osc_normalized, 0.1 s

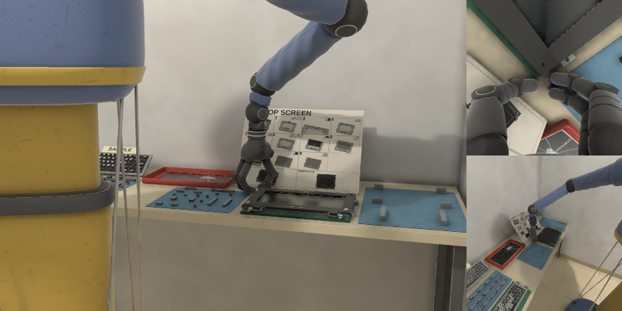R 656 -560 -3, 3 1 -100, -40 92 0, 19, tips 0 -21 158, 15 20 160, -15 19 160. Base. Camera -1107 -268 442, 98 -12 -18, -12 -99 0

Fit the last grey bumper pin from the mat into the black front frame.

[-0.005, 0.020, -0.001, 0.027, 0.007, 0.103, 0.77, 0.000, 0.007, -0.001, 0.000, -0.012, 0.000, 0.000, -0.009, 0.000, 0.000, 0.000, 0.000]
